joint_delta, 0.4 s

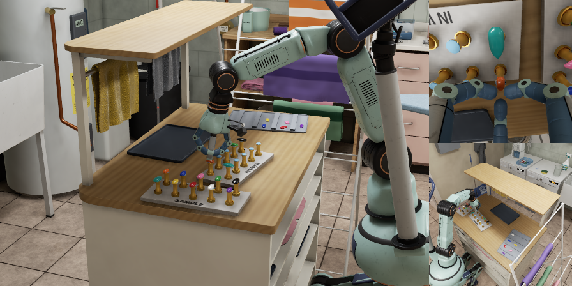R joints -24 6 95 -13 59 -16, 467 164 922, 17 -4 -98, 70 71 9, 12, tips 0 -14 132, 12 7 133, -12 7 132. Torso joints 82. Base. Camera -60 1735 1600, 29 -89 -36, -95 -31 0

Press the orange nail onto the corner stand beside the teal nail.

R515522481538522469492t500502499i496498499m503498499 B500500500
